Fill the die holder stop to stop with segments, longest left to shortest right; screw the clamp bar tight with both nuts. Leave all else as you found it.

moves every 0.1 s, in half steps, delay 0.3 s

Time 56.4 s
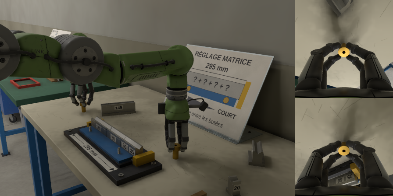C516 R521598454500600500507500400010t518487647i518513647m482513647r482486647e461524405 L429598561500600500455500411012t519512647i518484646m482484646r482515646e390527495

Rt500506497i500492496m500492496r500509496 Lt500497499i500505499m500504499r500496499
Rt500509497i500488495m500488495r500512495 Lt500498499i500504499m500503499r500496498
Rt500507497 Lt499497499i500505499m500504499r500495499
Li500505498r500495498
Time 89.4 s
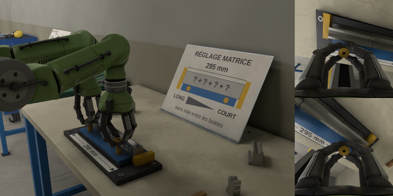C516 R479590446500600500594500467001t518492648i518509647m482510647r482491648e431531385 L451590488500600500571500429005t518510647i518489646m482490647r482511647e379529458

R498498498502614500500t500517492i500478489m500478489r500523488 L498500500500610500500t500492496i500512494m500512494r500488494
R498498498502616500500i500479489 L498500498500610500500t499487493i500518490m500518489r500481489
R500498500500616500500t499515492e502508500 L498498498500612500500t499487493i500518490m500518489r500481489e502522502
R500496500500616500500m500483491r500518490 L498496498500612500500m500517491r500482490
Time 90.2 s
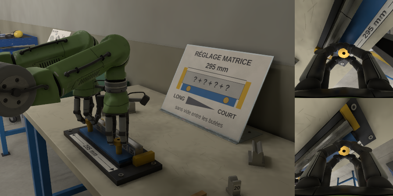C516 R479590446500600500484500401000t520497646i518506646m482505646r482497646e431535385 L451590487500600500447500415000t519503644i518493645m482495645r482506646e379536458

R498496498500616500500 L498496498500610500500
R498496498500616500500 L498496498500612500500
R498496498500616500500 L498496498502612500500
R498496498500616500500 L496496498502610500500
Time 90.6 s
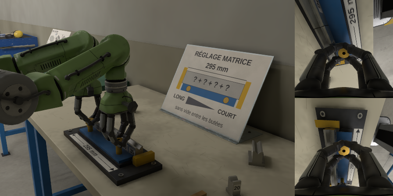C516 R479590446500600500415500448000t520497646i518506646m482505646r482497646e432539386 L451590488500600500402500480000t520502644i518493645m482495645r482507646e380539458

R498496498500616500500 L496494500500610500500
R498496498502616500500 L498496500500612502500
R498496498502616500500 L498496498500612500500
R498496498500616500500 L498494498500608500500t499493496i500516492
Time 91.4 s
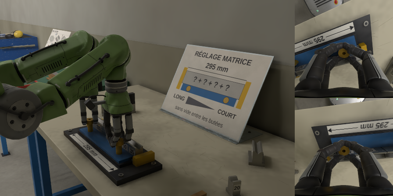C516 R479590446500600500459500591000t520497646i518505646m482506646r482498645e433546387 L451590487500600500486500599000t520502644i518494645m482495645r482507646e381544458

R498496498500618500500 Lt499514503i500489502m500486502r500512502
R498496500502612500500e504506504 L496500498t500505501i500494501r500505501e506514503
R498494500500580498500 Lt499500500i500499500m500498500r500501500
R498498498500488500500e502500502 L498498498t500498500m500501500e502496500
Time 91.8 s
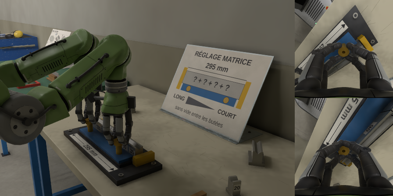C516 R479590446500600500532500595000t520494647i518503646m482508647r482500645e433549388 L451589488500600500516500599009t519513645i518487646m482489645r482512645e381545459

Rr500511493 L498498500t500498500m500502500
hold
hold
hold
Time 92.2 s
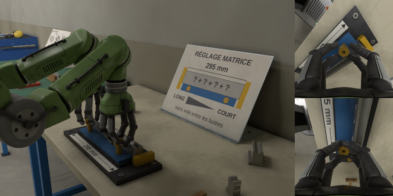C516 R479590446500600500575500566000t520492648i518502645m482512648r482503644e433551388 L451589487500600500516500599024t518520647i518480647m482479647r482520647e381546459

L498478498
R498496500t499511494i500490494m500483491r500506496 L496458502t500503500i500498500m500498500r500502500
Rt499498498i500504499m500497496r500492501 L487456525t500508500i500492500m500492500r500508500
R498490500t499488499i500515501m500509499r500480503e502502502 L475468552t500509500i500491500m500491500r500509500e499474514
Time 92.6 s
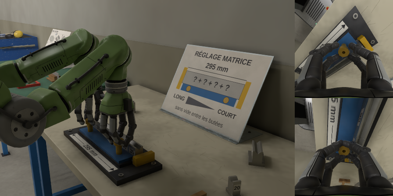C516 R479590446500600500569500572000t520493647i518503646m482511648r482502644e433550388 L450589488500600500516500599022t518519647i518481647m482480647r482520646e381545459

R498472500t499488499i500518501m500510499r500477503e502504504 L462480576e496474518
R496452502500498498500t499491500i500521502m500510500r500473504e505500507 L452490592i500496500e498486524
R490446517500480498500i500522502m500505500r500470505 L450496597
R475470526498456500500i500511501r500482502 L450496597t500501500
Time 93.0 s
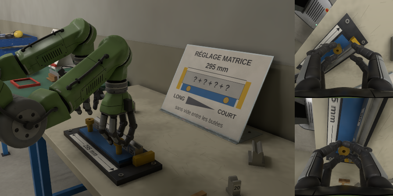C516 R479590446499600500569501572002t519486646i518504644m482513646r482501642e434551388 L447581495500600500516500599037t518527647i518474647m482473647r482526647e382541460

R468492539498432500500i500500501r500499500 L451498599
R464500553500414500500i500496500r500506500 L453498602
R461500562500404502500i500495500 L455498602
R457500566500396502500 L455498600
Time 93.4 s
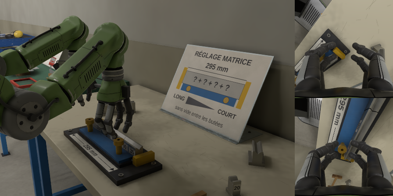C516 R476583450501600500550500586029t518480646i518525646m482520646r482473647e434548391 L437580516501600499516501599041t518529647i518471647m482471647r482529647e381539466

R455498564500394500500 L459496588
R453496561502394500500 L462494574
R453496561502394500500 L470496553
R455496562502394500500 L480496534
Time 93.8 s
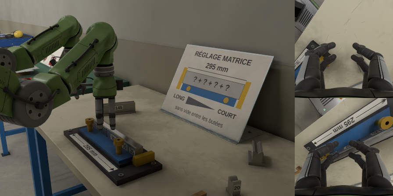C516 R469583462500600499490501600025t518480646i518521647m482520646r482479647e434545398 L429580535500600499516501599042t518529647i518471647m482471647r482529647e383538477

R458496558502400500500 L492496515
R462496554502408500500
R469498545500424500500
R476500534500440500500t500502500i500498500m500498500r500502500 L500498496
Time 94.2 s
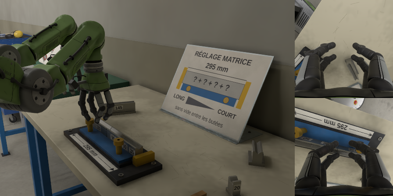C516 R459583476500600499422501563024t518480646i518520647m482520646r482480646e433541407 L422580548500600499516501599042t518529647i518471647m482471647r482529647e384537484

R484512518502462500500t500503500i500495499m500495499r500505499
R491526507502480500500t500501500i500498500m500498500r500502500
R496532500502492500500t500503499i500494498m500495498r500505498
R498528498t500500501i500501500m500501500r500499500
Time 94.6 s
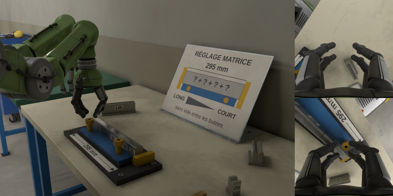C516 R452583487501600499400501506022t518481646i518519647m482519646r482481646e432536414 L422580549500600500516500599042t518529647i518471647m482471647r482529647e384537485

R500516498t500500501m500501501r500499501
Ri500503501
hold
Ri500501501
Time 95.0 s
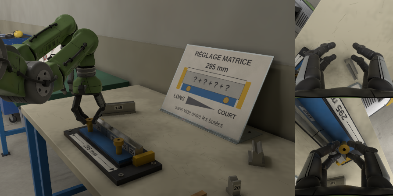C516 R451589488500600500400500500017t518483646i518516646m482516645r482484646e431539414 L422580549500600500516500599042t518529647i518471647m482471647r482529647e384537485

Rt500504499i500498500m500497500r500502500
R498500496500504500500t500506500i500495500m500495500r500505500
R497500494500508500500t500506500i500494500m500495500
R497500494500510500500t500505500i500499500m500494500r500505500
R497500494500510500500t500499500m500494500r500505500
R498498496500510500500m500494500r500505500
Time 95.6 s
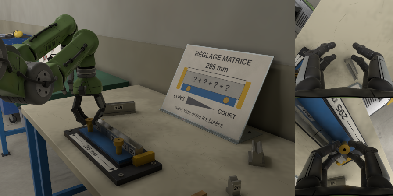C516 R451590488501600500400501502016t518485647i518518647m482516647r482484647e431539414 L422580549500600500516500599042t518529647i518471647m482471647r482529647e384537485

R498498498500508500500m500494500r500505500
R498498498500508500500i500501500m500494500r500506500
R500498496500512500500t500502499i500498499m500497499r500502499
R500498496500528500500t500507497i500491497m500491495r500508496
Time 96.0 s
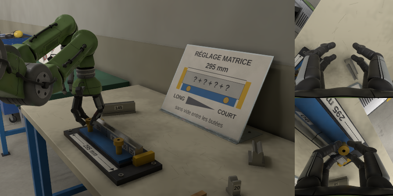C516 R451590487501600500400501509013t518487647i518516647m482510647r482489647e431540414 L422580549500600500516500599042t518529647i518471647m482471647r482529647e384537485

R500498496502546500500t500512496i500484494m500485492r500514493
R500498496502570500500t500514494i500481492m500480489r500519490
R500496496500590500500t500510495i500488494m500483491r500515492
R500496496500600500500t500510495i500487494m500482490r500516491
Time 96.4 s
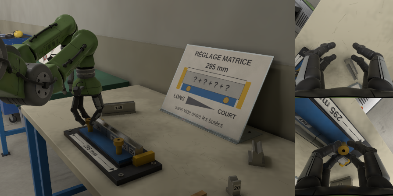C516 R451590488500600500402500521010t518488646i518514646m482507647r482493647e431540414 L422580549500600500516500599042t518529647i518471647m482471647r482529647e384537485

R498496496500604500500t499511495i500486494m500480490
R498496496502602500500i500487494r500516492
R499496494502604500500t499509496m500480489r500515492
R499496494500604500500
